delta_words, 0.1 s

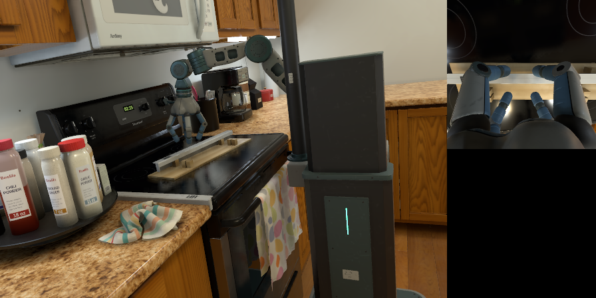R -181 277 1388, -9 99 6, 98 7 19, 65, tips 0 -42 158, 42 0 157, 0 42 157, -42 0 158. Base. Camera 1297, -3 24 97, 99 14 0

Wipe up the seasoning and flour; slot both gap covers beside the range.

R right 1 down 7 open 1t500500500i500500500m500500500r500500500 B500500500
